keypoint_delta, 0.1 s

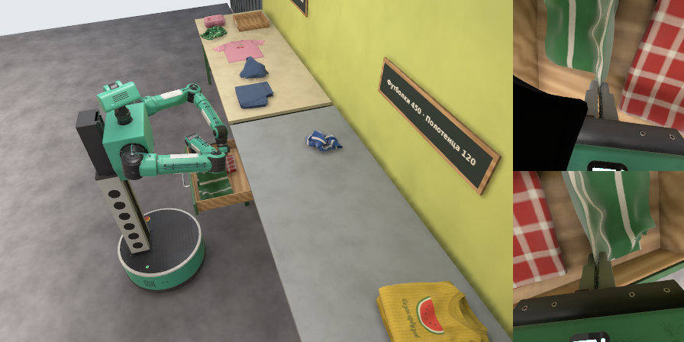R -417 1510 1662, 20 93 -32, 17 -35 -92, 4. L -292 1496 1704, 1 93 -36, -24 35 91, 4. Base. Camera 2297, -4 68 74, 100 6 0

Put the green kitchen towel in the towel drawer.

R495521523501497492499500501 L493524523505498494503501503
